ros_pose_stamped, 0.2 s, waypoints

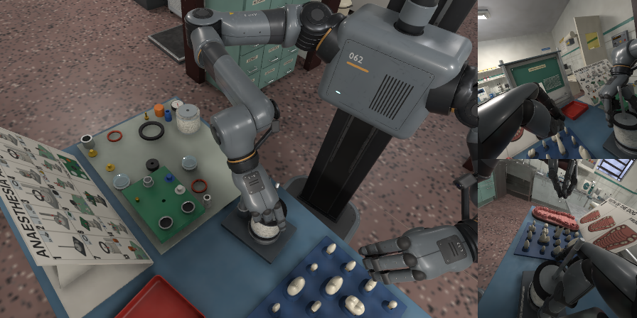R 509 -31 120, -23 9 -97, 51 86 -4, 62, tips 17 -7 124, 28 100 125, 6 43 73, -13 40 65. L 529 177 235, 23 -53 -82, -84 32 -44, 0, tips 16 -38 123, 24 -49 124, 6 -50 124, -13 -51 121. Base. Camera 849 101 723, -53 -35 -77, -62 78 7
right_pose: {position: {x: 0.5089, y: -0.0314, z: 0.1200}, orientation: {x: -0.263, y: -0.956, z: -0.015, w: 0.125}}
right_gripper: {position: 0.0623}
right_thumb: {thumb_x: 0.0170, thumb_y: -0.0074, thumb_z: 0.1236}
right_index: {index_x: 0.0284, index_y: 0.0996, index_z: 0.1252}
right_middle: {middle_x: 0.0056, middle_y: 0.0433, middle_z: 0.0728}
right_ring: {ring_x: -0.0131, ring_y: 0.0402, ring_z: 0.0647}
left_pose: {position: {x: 0.5294, y: 0.1773, z: 0.2353}, orientation: {x: 0.504, y: -0.810, z: 0.297, w: 0.044}}
left_gripper: {position: 0.0000}
left_thumb: {thumb_x: 0.0157, thumb_y: -0.0381, thumb_z: 0.1232}
left_index: {index_x: 0.0236, index_y: -0.0489, index_z: 0.1243}
left_middle: {middle_x: 0.0056, middle_y: -0.0501, middle_z: 0.1240}
left_ring: {ring_x: -0.0130, ring_y: -0.0515, ring_z: 0.1210}
base: {forward: 0.0000, left: 0.0000, turn_left: 0.000}

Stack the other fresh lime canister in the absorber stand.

right_pose: {position: {x: 0.5089, y: -0.0314, z: 0.1346}, orientation: {x: -0.264, y: -0.957, z: -0.012, w: 0.123}}
right_gripper: {position: 0.0619}
right_thumb: {thumb_x: 0.0171, thumb_y: -0.0073, thumb_z: 0.1236}
right_index: {index_x: 0.0279, index_y: 0.0984, index_z: 0.1252}
right_middle: {middle_x: 0.0056, middle_y: 0.0437, middle_z: 0.0747}
right_ring: {ring_x: -0.0132, ring_y: 0.0401, ring_z: 0.0663}
left_pose: {position: {x: 0.5297, y: 0.1771, z: 0.2355}, orientation: {x: 0.503, y: -0.810, z: 0.298, w: 0.044}}
left_thumb: {thumb_x: 0.0158, thumb_y: -0.0412, thumb_z: 0.1224}
left_index: {index_x: 0.0236, index_y: -0.0497, index_z: 0.1242}
left_middle: {middle_x: 0.0056, middle_y: -0.0499, middle_z: 0.1233}
left_ring: {ring_x: -0.0135, ring_y: -0.0521, ring_z: 0.1211}
